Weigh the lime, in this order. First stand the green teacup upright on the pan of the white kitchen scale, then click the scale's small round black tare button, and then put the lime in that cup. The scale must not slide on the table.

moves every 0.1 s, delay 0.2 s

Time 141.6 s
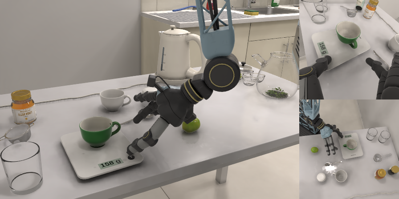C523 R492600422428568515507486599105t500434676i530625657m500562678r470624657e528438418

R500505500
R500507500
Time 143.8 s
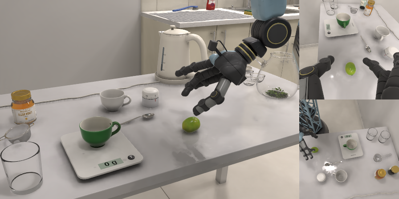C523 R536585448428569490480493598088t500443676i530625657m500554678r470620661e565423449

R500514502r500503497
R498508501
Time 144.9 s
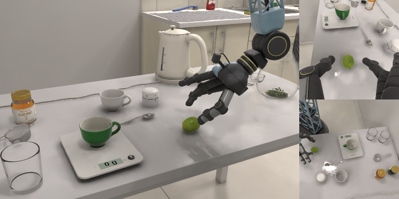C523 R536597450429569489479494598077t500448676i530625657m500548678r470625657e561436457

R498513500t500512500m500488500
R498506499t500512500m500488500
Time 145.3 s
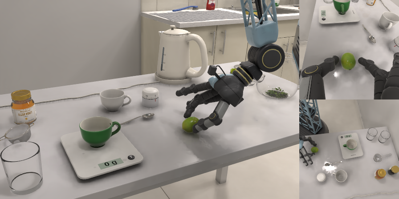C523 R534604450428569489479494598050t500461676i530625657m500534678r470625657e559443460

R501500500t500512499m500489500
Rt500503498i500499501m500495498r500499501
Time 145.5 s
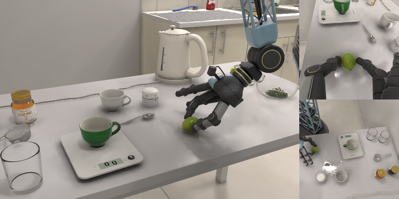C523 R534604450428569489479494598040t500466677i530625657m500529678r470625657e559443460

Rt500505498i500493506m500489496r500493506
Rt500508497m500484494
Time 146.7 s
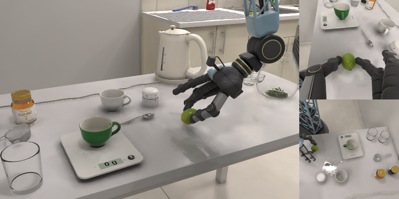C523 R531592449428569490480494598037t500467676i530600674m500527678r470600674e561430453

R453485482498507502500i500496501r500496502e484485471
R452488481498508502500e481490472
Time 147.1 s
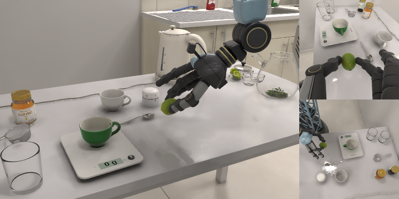C523 R512584441426567495489496599037t500468676i530594676m500527678r470595676e555422440

R451490480499509503500e481495470
R452490480498508502500e482495469
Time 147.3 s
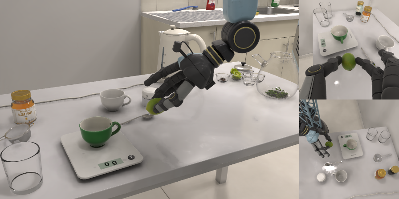C523 R501582437425566499496497600036t500468676i530594676m500527678r470594677e551421434

R452490480499507502500e483495469
R451491481499507502500e484497470
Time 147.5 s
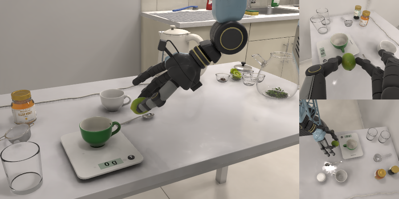C523 R491580433424565502502499600036t500468676i530594676m500527678r470594677e547419427

R453494482499505502500e484499472
R456497483500503501500e484503477
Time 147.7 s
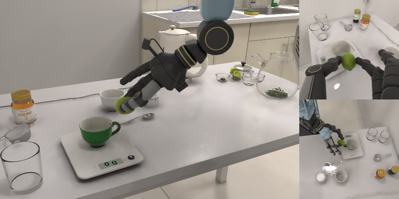C523 R481578428423564506507500600036t500468676i530594676m500527678r470594677e544418421

R469504488e485507485
R482509493
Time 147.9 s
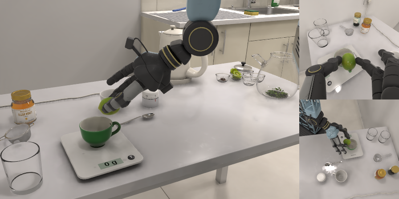C523 R471578425423564507509500600036t500468676i530594676m500527678r470594677e541419416

R493511497
R498507499
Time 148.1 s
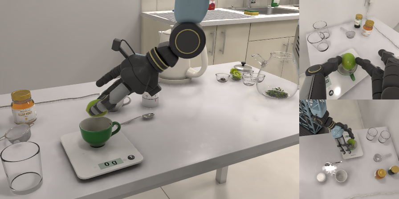C523 R467580423423564507510500600036t500468676i530594676m500527678r470594677e538421414

R501503499
R501501500
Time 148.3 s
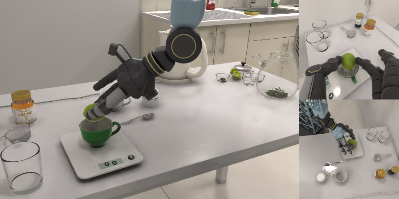C523 R466581423423564507510500600036t500468676i530594676m500527678r470594677e537423414

hold
hold
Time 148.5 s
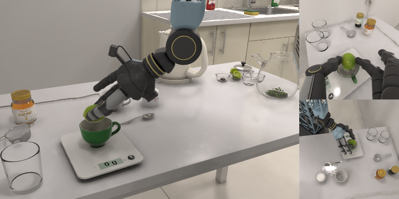C523 R466582422423563507510500600036t500468676i530594676m500527678r470594677e537423414

R501507500
R500513499
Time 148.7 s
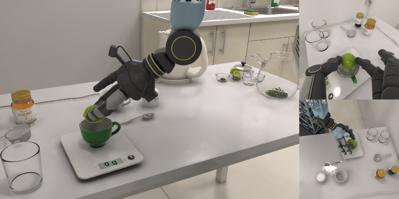C523 R466582423423563507510500600036t500468676i530594676m500527678r470594677e536423414

R500515500
R500511500
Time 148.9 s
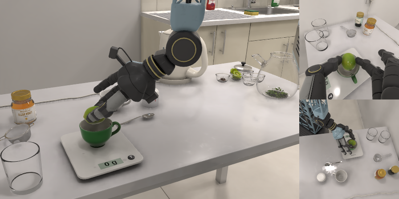C523 R466585422423564507510500600036t500468676i530594676m500527678r470594677e535426415

R501506500
hold
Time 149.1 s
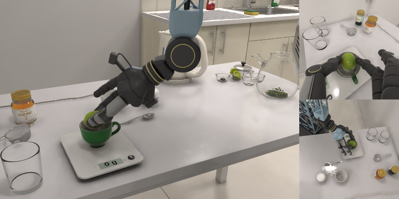C523 R466587422423563507510500600036t500468676i530594676m500527678r470594677e534428416

hold
hold
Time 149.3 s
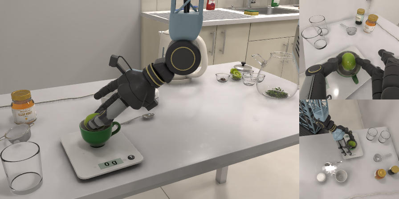C523 R466588423423563507510500600036t500468676i530594676m500527678r470594677e533429416

hold
Rt500508498m500489497
R500499500t500503499m500496499
Rt500499500m500501500
hold
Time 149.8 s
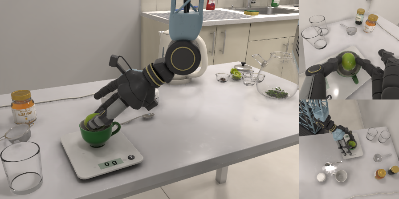C523 R466588423423563508510500600037t500467676i530594676m500528678r470594677e533429416

R501499500t500499500
Rt500496500i500512494m500505500r500513493
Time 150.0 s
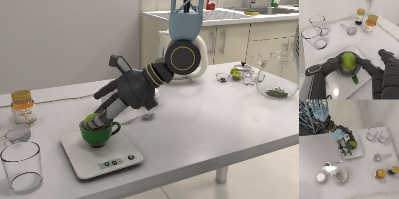C523 R466588423423563507510500600038t500467676i530594676m500528678r470594677e533429416

R500498500t500493500i500517491m500508500r500517491
R500496500t500490500i500521488m500511500r500517490e501496496
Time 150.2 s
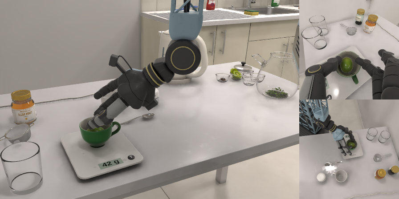C523 R466588423423563507510500600040t500466676i530597675m500529678r470597675e533428416

R502490499t500489500i500514491m500511500r500516489e505491495
R505482499t500488500i500511492m500512500r500513490e510484495
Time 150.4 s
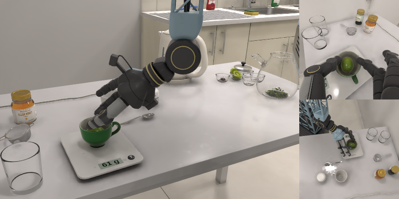C523 R466587423423563508510500600052t500461676i530610667m500536678r470610668e534428416

R511472499t500488500i500509493m500512500r500510492e518474494
R518465498t500488500m500512500e525466493
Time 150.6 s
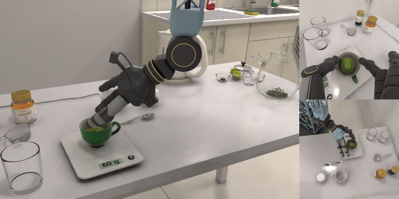C523 R467583422423563508510500600065t500454676i530618662m500543678r470619662e536425415

R524463497t500488500m500511500e529464493
R527464497t500488500i500501499m500511500r500501499e530466493
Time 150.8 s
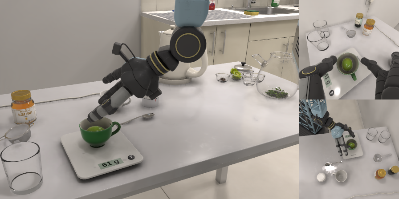C523 R470576422423563508510500600079t500447676i530624658m500550678r470623658e541418413

R523472497t500488500m500511500
R516481498m500509500
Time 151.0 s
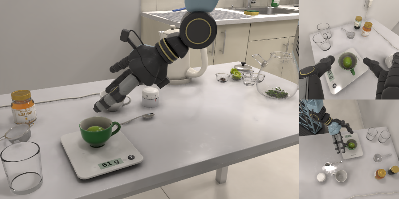C523 R476569422423563508510500600093t500441676i530624657m500557678r470624658e547410412

R508491499m500505500
hold
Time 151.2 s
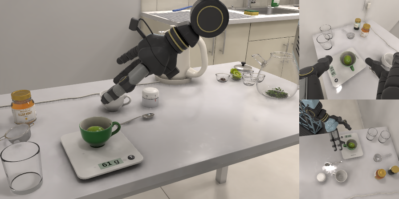C523 R480564421423563508510500600106t500434676i530624657m500563678r470624657e551406411

hold
hold
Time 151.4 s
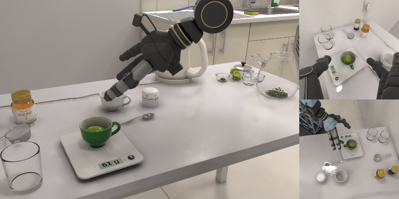C523 R481563421423563508510500600109t500433676i530624657m500565678r470624657e552405411

hold
hold
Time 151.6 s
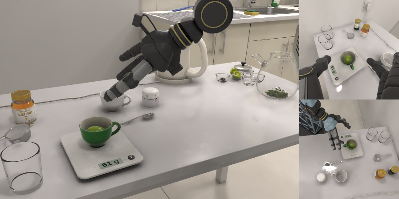C523 R480563421423563508510500600109t500433676i530624657m500565678r470624657e552405411

hold
hold
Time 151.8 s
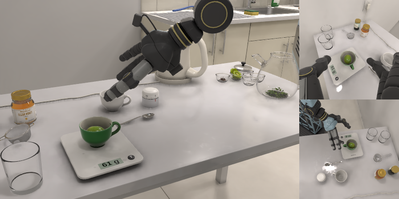C523 R480563421423563508510500600109t500432676i530624657m500565678r470624657e552405411

hold
hold
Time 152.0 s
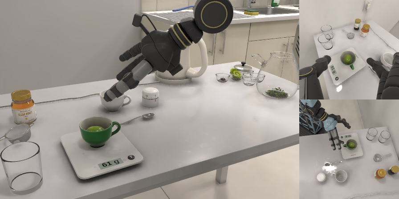C523 R480563421423563508510500600109t500432676i530624657m500565678r470624657e552405411

hold
hold
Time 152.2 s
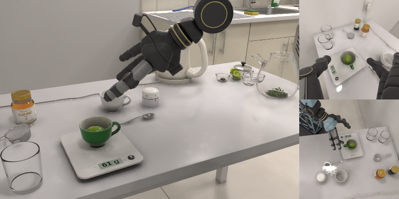C523 R480563421423563508510500600109t500432676i530624657m500565678r470624657e552405411

done
